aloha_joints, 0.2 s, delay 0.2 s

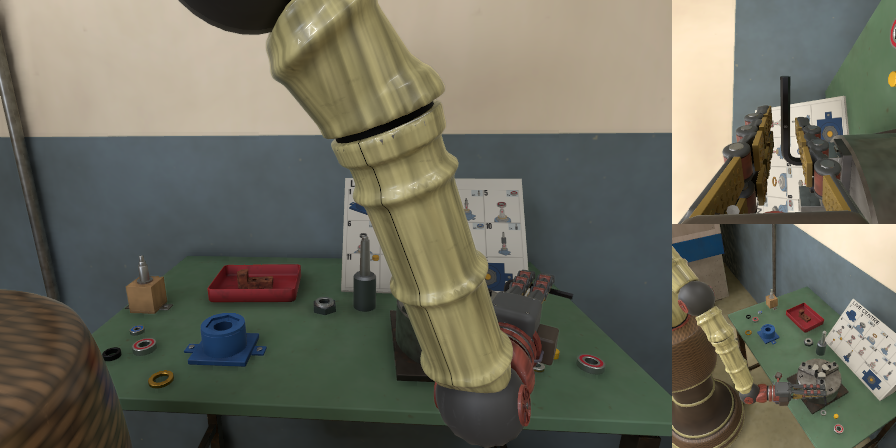R joints 62 28 87 43 138 74 -76, 519 -534 903, 93 -37 0, 0 -1 -100, 22. Torso joints 274. Base. Camera -81 -373 1168, 93 22 -28, 23 -97 -1
[1.081, 0.490, 1.518, 0.744, 2.404, 1.283, -1.319, 0.17, 0.274, 0.000, 0.000, 0.000]

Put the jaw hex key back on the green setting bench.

[1.072, 0.512, 1.474, 0.772, 2.414, 1.286, -1.327, 0.17, 0.274, 0.000, 0.000, -0.001]
